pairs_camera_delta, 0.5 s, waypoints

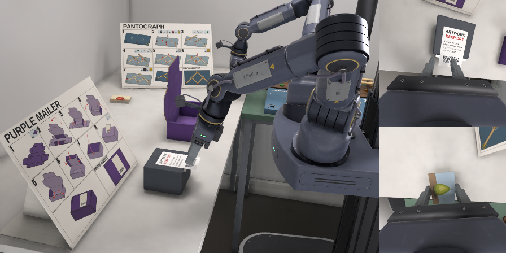R 176 -193 1865, -21 88 42, 9 -42 91, 59. L 5 75 1165, -36 76 54, 16 -52 84, 41. Base. Camera 677, 4 -91 -42

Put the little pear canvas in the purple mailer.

R: position x=-81 y=+47 z=-159 rotation rx=+0.1 ry=+1.7 rz=+0.8 grip=-6 | L: position x=+0 y=+0 z=+0 | base forward=+0 left=+0 turn_left=+0.0
